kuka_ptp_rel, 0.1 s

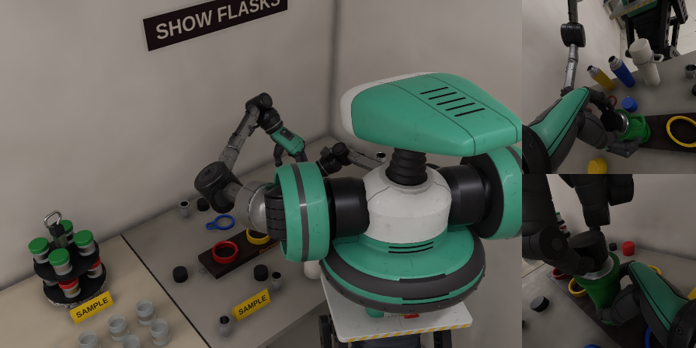R joints 52 -1 -52 42 93 -61 -20, 483 145 94, -55 46 -70, 64 77 0, 52, tips 15 12 125, 24 78 125, 6 80 125, -10 43 56, -22 42 51. L joints 64 32 -53 71 99 -102 -87, 479 145 214, 0 0 -100, 56 83 0, 39, tips 14 -19 124, 24 -72 125, 6 -73 125, -10 -43 56, -22 -42 51. Torso joints 385. Base. Camera -726 345 1116, 80 -7 -60, -12 -99 -3

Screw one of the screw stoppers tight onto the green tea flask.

R: PTP_REL {A1 -0.05, A2 0.13, A3 -0.09, A4 0.45, A5 -0.12, A6 0.06, A7 0.34}
R: GRIP(37.4)
L: PTP_REL {A1 -2.03, A2 4.00, A3 0.65, A4 5.70, A5 -0.12, A6 6.75, A7 9.74}
L: GRIP(43.8)
L: SET_thumb({thumb_x 0.0, thumb_y 2.4, thumb_z 0.0})
L: SET_index({index_x 0.0, index_y -2.6, index_z 0.0})
L: SET_middle({middle_x 0.0, middle_y -2.7, middle_z 0.1})
